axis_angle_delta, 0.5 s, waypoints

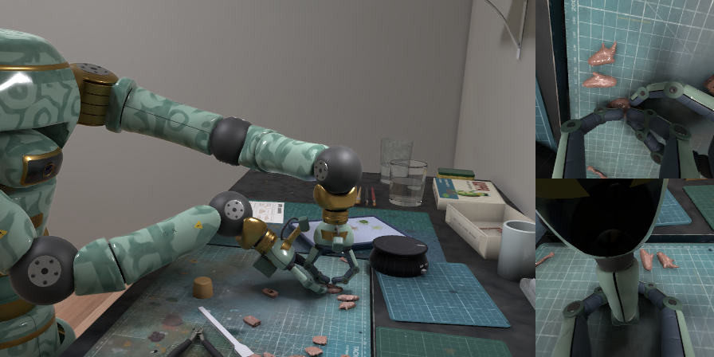R 527 144 751, 76 28 -59, 35 -94 0, 13, tips 0 -13 96, 0 11 96. L 539 145 752, 2 -7 -100, -94 -34 1, 1, tips 0 7 85, 0 -6 84. Camera 746 -514 1081, -42 88 -24, 90 43 2

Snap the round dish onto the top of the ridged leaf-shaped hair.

right position: 0.0 0.0 -0.1; gripper: 0.0; thumb: 0.0 0.4 -0.1; index: 0.0 -0.5 -0.1
left position: 0.0 -0.1 -0.5; gripper: 0.2; thumb: 0.0 0.0 0.0; index: 0.0 -0.1 0.0
